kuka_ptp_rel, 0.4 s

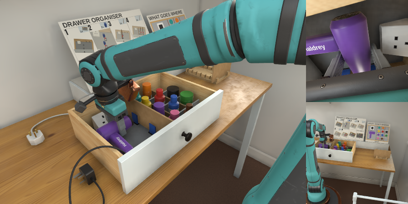R joints -39 -12 123 -6 70 104, 419 264 72, 5 -9 -99, 88 47 0, 55. Base. Camera -120 281 500, 82 -22 -53, -29 -96 -4

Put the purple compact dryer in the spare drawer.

PTP_REL {A1 -0.05, A2 0.73, A3 1.59, A4 -0.15, A5 -2.25, A6 0.33}
GRIP(45.0)
